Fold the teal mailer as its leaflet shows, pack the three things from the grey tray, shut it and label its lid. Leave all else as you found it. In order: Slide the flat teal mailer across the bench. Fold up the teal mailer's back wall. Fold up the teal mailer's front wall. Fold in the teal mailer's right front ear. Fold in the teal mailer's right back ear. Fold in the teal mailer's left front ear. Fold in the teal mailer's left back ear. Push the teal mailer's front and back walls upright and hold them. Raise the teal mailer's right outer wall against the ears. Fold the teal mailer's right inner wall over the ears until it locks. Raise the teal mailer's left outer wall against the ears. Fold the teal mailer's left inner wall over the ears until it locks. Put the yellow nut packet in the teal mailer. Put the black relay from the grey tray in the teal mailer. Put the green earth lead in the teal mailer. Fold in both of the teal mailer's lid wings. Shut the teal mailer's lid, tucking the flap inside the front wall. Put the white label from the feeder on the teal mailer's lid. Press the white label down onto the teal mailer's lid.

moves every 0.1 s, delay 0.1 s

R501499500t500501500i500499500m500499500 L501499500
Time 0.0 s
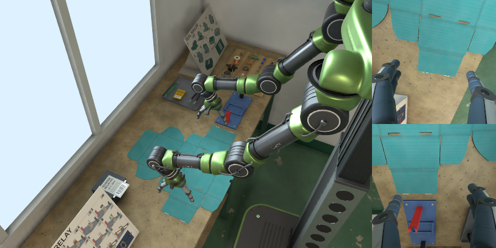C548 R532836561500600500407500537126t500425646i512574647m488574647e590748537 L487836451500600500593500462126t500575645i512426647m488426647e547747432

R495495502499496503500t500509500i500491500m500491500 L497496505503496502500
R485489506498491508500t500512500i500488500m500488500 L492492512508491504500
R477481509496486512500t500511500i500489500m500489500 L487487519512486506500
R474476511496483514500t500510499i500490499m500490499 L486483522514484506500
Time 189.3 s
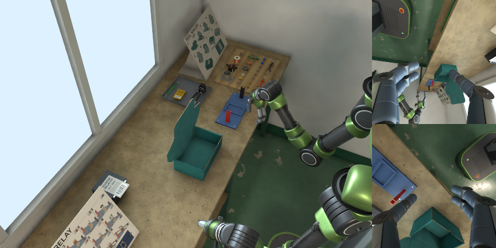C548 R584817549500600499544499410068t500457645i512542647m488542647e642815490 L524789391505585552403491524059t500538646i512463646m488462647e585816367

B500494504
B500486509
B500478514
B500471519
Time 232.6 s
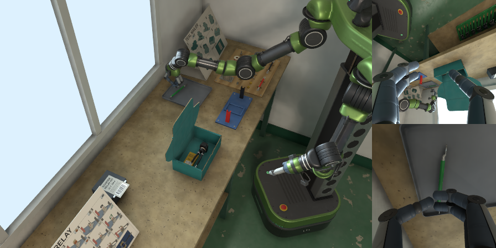C548 R481848640505600497586494448000t500491627i512507629m488506629e579799620 L594801458469585542412491454059t500538646i512463646m488462647e655827479

Rt500503502
Rt500502499i500498499m500498499
Rt500506496i500495497m500494497
Rt500509493i500492495m500492495
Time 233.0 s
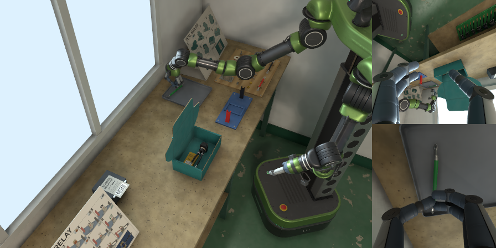C548 R481848640505600497586494448000t500494629i512504630m488504631e579799620 L594801458469585542412491454059t500538646i512463646m488462647e655827479

Rt500509494
R502502500500501499500t500503497i500498498m500498498
R503506501499503499500t500493500i500508500m500508500
R503510501499505498500t500488502i500510500m500515501
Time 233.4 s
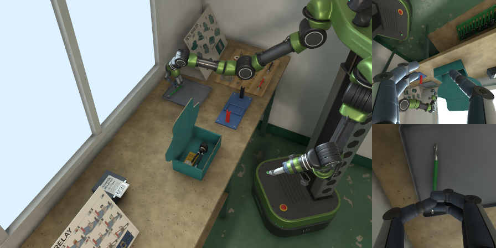C548 R481848640505600497585494448000t500496627i512503629m488503629e579799620 L594801458469585542412491454059t500538646i512463646m488462647e655827479

R504511501499506498500t500487503i500514502
R504511500499506498500t500490502i500511502m500510501
R504510500498506498500t500494501
R504510500498506498500
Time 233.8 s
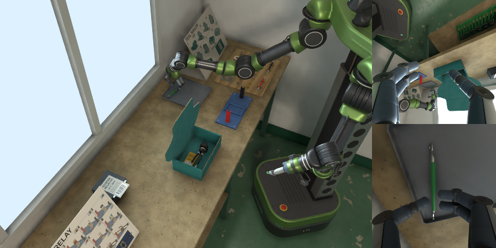C548 R483852640507600495581491442017t500482629i512516630m488517630e578798621 L594801458469585542412491454059t500538646i512463646m488462647e655827479

R503510501498506498500
R503511501499504499500
R502512500
R502512500
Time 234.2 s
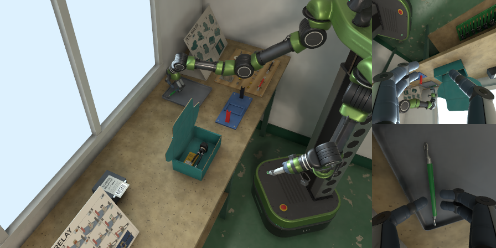C548 R483856640509599492577488438021t500480629i512518631m488518630e577797621 L594801458469585542412491454059t500538646i512463646m488462647e655827479

R502512500
R501511500
R501510500
R502512499
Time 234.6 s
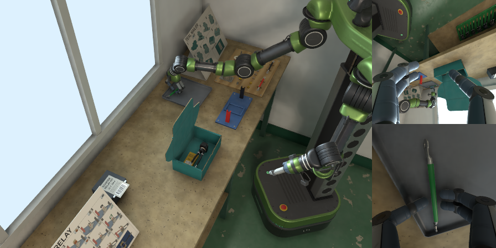C548 R483860640508599493577489437019t500482628i512518631m488518630e577797621 L594801458469585542412491454059t500538646i512463646m488462647e655827479

R503514499t500497503
R503514499t500496504
R504513498t500494505
Rt500493506
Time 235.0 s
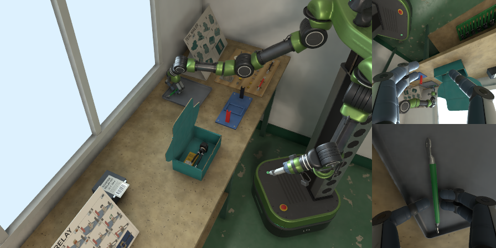C548 R482860641507600493577490437017t500485625i512518630m488518630e577796621 L595801458469585542412491454059t500538646i512463646m488462647e655827480

Rt500492507
Rt500491508
Rt500496506i500497500m500497500
Rt500500504i500495500m500495500
Rt500500504
Rt500500504i500495500m500495500
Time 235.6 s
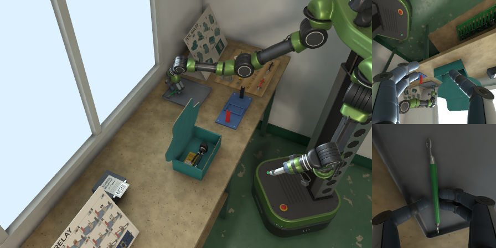C548 R482860641507600494577490437013t500486626i512516630m488516630e577796621 L594801458469585542412491454059t500538646i512463646m488462647e655827480

Rt500500504i500496501m500496501
Rt500500504i500496501m500496501
Rt500495504i500501501m500501501
Rt500498502i500499499m500499499
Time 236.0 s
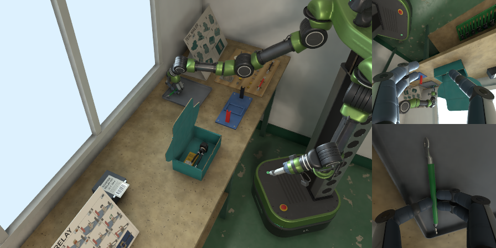C548 R482860640508599493577490437005t500489626i512512630m488511630e577796621 L595801458469585542412491454059t500538646i512463646m488462647e655827480

Rt500502500i500496498m500496498
Rt500505498i500494497m500493497
Ri500494498
Rm500494498
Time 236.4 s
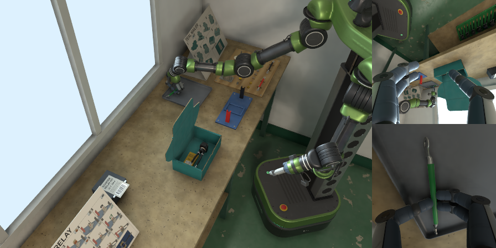C548 R482861640508599493577489437004t500490624i512511628m488511628e577796621 L594801458469585542412491454059t500538646i512463646m488462647e655827479

Rt500504500
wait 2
R504506500t500503500i500496499m500495499
R503502500t500501502i500497500m500497500
R503499500t500500502i500498500m500498500
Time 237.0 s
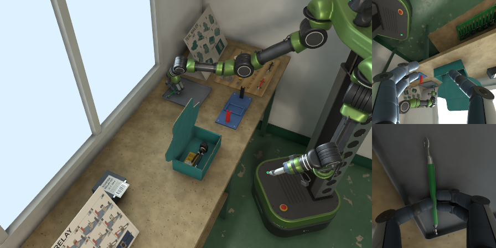C548 R483861640508599493577489438003t500490624i512511628m488510628e577796621 L594801458469585542412491454059t500538646i512463646m488462647e655827479

R502495500t500499502
R502492501i500498500
R501488501t500499502i500499500m500499500
R501484501
